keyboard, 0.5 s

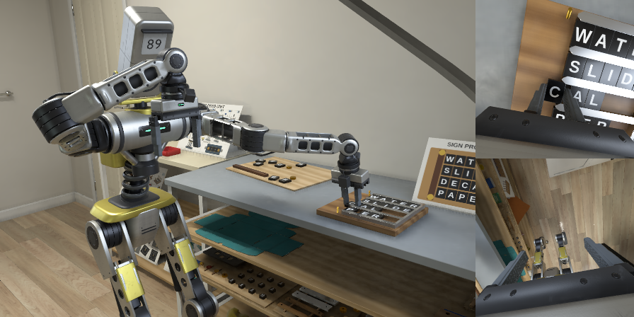R -157 212 998, 0 100 0, -70 0 -71, 110. L 363 482 1280, 15 98 15, 71 0 -71, 33. Base. Camera 519, -1 24 97, 100 4 0

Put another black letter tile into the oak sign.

L> d14 s14 x8
